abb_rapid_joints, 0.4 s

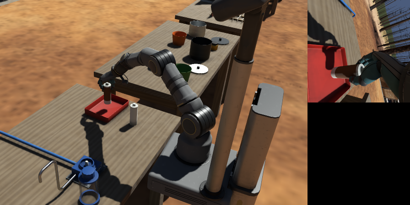R joints 23 47 -15 74 58 34 -102, 598 -272 138, 13 -31 -94, 92 39 0, 31, tips 13 16 105, 18 61 106, 4 59 105. Torso joints 568. Base. Camera -116 993 1003, 28 -79 -55, -92 -38 7
MoveAbsJ [22.7,46.9,-14.8,74.3,58.3,34.4,-101.6], vmax, fine, tool0;
g_MoveTo 31.1;
Set_thumb [13.1,16.3,104.6];
Set_index [18.1,60.7,105.5];
Set_middle [3.5,59.3,105.4];
Set_torso [567.8];
Set_base [0.0,0.0,0.0];

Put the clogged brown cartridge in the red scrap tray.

MoveAbsJ [23.0,50.3,-15.0,71.1,57.7,35.6,-100.0], vmax, fine, tool0;
g_MoveTo 16.0;
Set_thumb [14.9,35.5,100.2];
Set_index [17.2,47.1,102.0];
Set_middle [3.7,54.0,103.8];
Set_base [-0.2,0.0,0.0];
